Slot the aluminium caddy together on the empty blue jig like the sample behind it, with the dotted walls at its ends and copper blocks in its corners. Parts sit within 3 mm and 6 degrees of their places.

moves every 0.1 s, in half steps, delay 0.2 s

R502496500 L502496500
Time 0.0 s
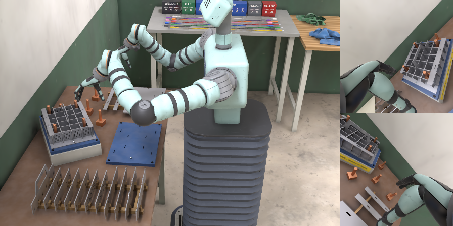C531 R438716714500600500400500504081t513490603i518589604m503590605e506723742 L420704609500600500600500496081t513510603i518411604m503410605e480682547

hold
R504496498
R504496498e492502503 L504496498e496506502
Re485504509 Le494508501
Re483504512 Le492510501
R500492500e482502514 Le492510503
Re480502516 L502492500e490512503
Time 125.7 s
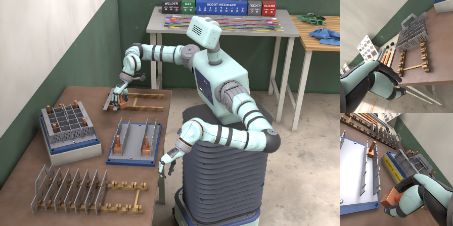C531 R444747673506600496428502431032t512515605i517560605m503560606e456717764 L498749546492600496582509556014t512474605i517448606m504447606e595721561

R560494468496466498500
R560494468498464498500
R560494468498464498500
R560496468496466498500t502522494i500487497
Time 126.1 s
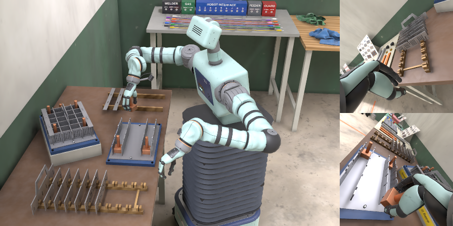C531 R457747665509600497449502414032t512515605i517560605m503560606e455719759 L498749546492600496582509556014t512474605i517448606m504447606e595721561

R560496466496466498500
R558496468496466498500
R555500470496468498500e500526458
R542510478498474498500
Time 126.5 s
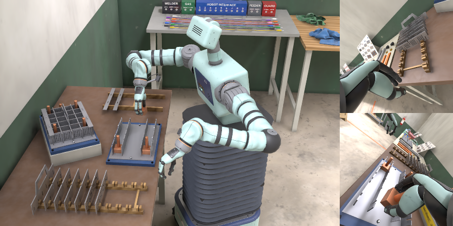C531 R470747657511599498473501404032t512516605i518560605m503561606e454722750 L498749546492600496582509556014t512474605i517448606m504447606e595721561

R523524488498486500500
R510522497498494500500
R504508502
R502498504
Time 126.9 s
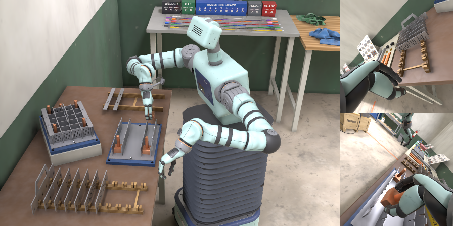C531 R479751652512599499492500400032t512516604i518560605m503561606e455727744 L498749546492600496582509556014t512474605i517448606m504447606e595721561

hold
hold
R502502502502502504500
R504510502501502508500
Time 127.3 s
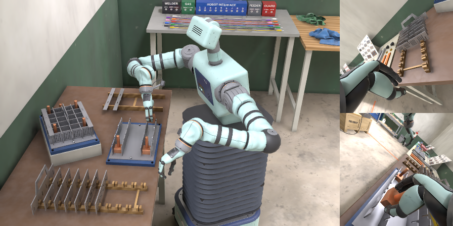C531 R479752652512599499493500400032t512516604i518560605m503561606e455729744 L498749546492600496582509556014t512474605i517448606m504447606e595721561

R502508502
R502506502
R500504502
R500500504
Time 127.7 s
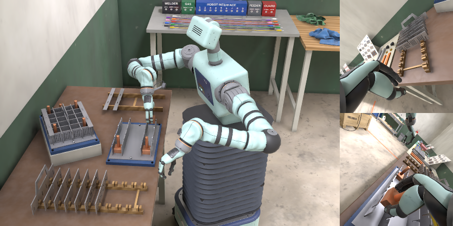C531 R479755651509600499492500400032t512516604i518560605m503561606e455730743 L498749546492600496582509556014t512474605i517448606m504447606e595721561

R500498504
R498498504500500502500
R502500502501500508500
R506504503501500512500
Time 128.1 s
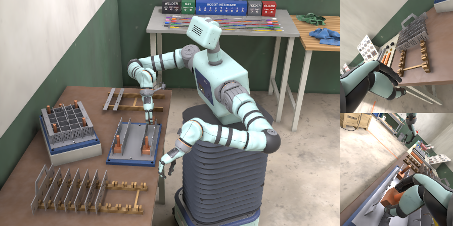C531 R478756652509600499492500400032t512516604i518560605m503561606e455731744 L498749546492600496582509556014t512474605i517448606m504447606e595721561

R506506501501500514500
R506508501500500516500
R506504503
hold
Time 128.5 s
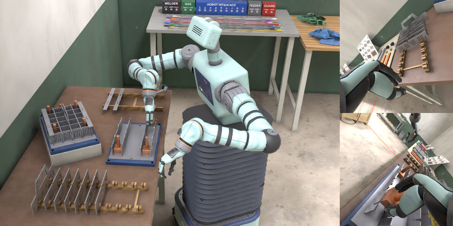C531 R479758651500600500492500400032t512516604i518560605m503561606e455731743 L498749546492600496582509556014t512474605i517448606m504447606e595721561

Rt503521495
hold
R502496502
R502506502
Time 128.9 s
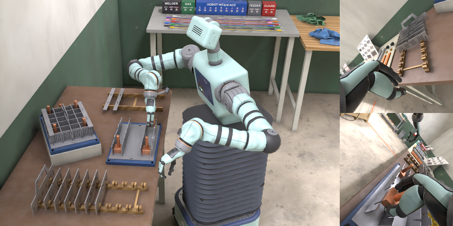C531 R479759651497600500492500400032t513516605i518560605m503561606e455731742 L498749546492600496582509556014t512474605i517448606m504447606e595721561

R502518504
R502524504
R502528504
R502524502t500522494
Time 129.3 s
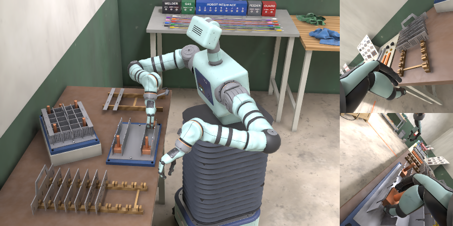C531 R479763652497600500492500400032t514516605i518560605m503560606e456733742 L498749546492600496582509556014t512474605i517448606m504447606e595721561

R502518502500498500500
hold
R502500502t501517497i500490498m500494498
Rt500506499i500497499m500498499
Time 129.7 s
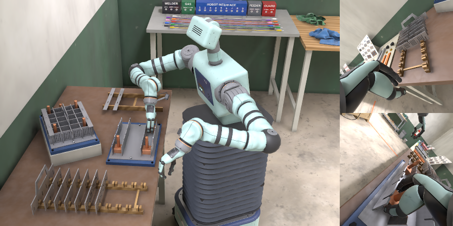C531 R479768652497600500493500400032t513516604i518560605m503560606e457737743 L498749546492600496582509556014t512474605i517448606m504447606e595721561

Rt500499500i500501500m500501500
Rt500499500i500501500m500501500
Rt500498500i500502500m500502500
Rt500498500i500502500m500502500
Rt500495500i500506500m500506500
Ri500506500m500506500
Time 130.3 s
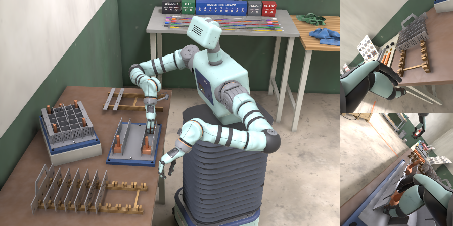C531 R479768652497600500493500400037t513513605i518563606m503562606e457738743 L498749546492600496582509556014t512474605i517448606m504447606e595721561

Rt500498500
hold
hold
hold
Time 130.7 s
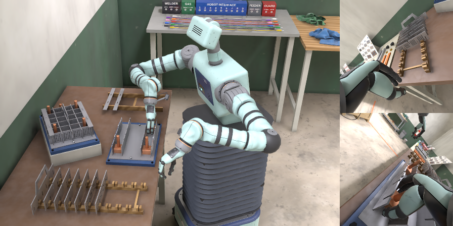C531 R479768652497600500493500400047t513509605i518569606m503569606e457738743 L498749546492600496582509556014t512474605i517448606m504447606e594721561

R502478504
R502458504
R502440502e491466491
R502428502
R500416502
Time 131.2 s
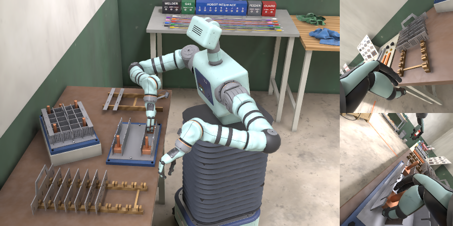C531 R479764652497600500493500400047t513509605i518569606m503569606e456734743 L498749546492600496582509556014t512474605i517448606m504447606e594721561

R497408508500502500500t500504500i500497500m501496500
R487420529500512500500t500506500i500495500m501494500
R476440554498522500500i500495500m501494500
R467464571498530500500t499505500i500495500m500496500
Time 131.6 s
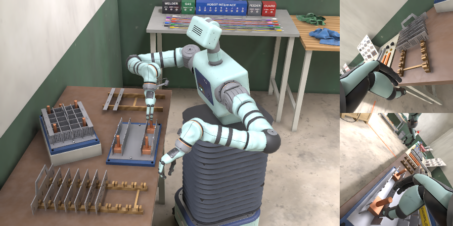C531 R479747652497600500492500400046t513510605i518569606m503568606e454722742 L498749546492600496582509556014t512474605i517448606m504447606e594721561

R462482578500532500500t500503499m500498499
R460490580500534500500t500510498i500493498m500496498e514486580
R460490578500534500500t500501500i500498500m500499500e520486578
R462490578502534498500i500501500e524482577
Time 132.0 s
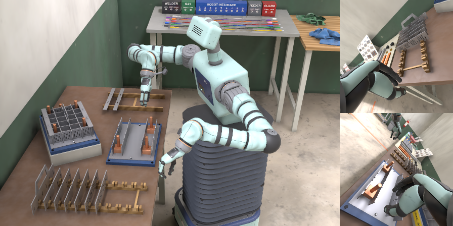C531 R472738666497600499472499404033t513516605i518562606m504562606e455712756 L498749546492600496582509556014t512474605i517448606m504447606e594721561

R462490580502534498500
R460492580500534500500
R460492580500534500500
R462492576502532500500
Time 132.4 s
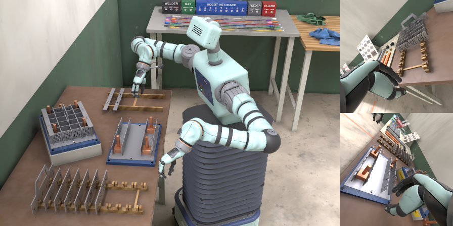C531 R463736683498600500448499414031t513518604i518561605m504561606e460709774 L498749546492600496582509556014t512474605i517448606m504447606e595721561

R467492569502530500500
R474492554500524500500
R484494537500516500500
R492496519
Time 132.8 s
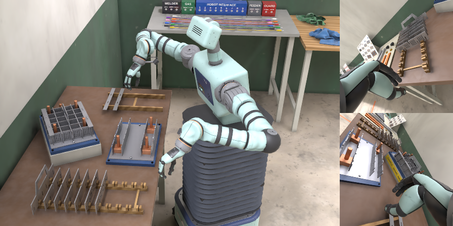C531 R454735699498600500429499430031t513518604i518561605m504561606e469704789 L498749546492600496582509556014t512474605i517448606m504447606e594721561

hold
hold
hold
B499499504
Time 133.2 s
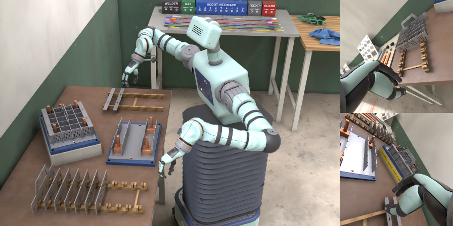C531 R452735704498600500424499435031t513518604i518561605m504561606e473702793 L498749546492600496582509556014t512474605i517448606m504447606e594721561

B497498516
B494496532
B492494546
B490492557
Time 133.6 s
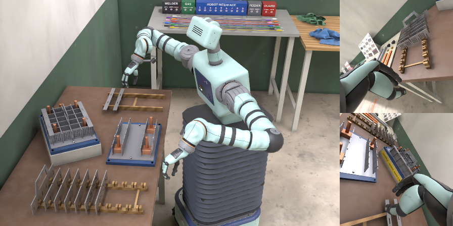C531 R452735700498600501427499432031t513518604i518561605m504561606e471702791 L504749544493600496580508559014t512474605i517448606m504447606e598721562

B488491565
B487491567
B488491565
B490492558
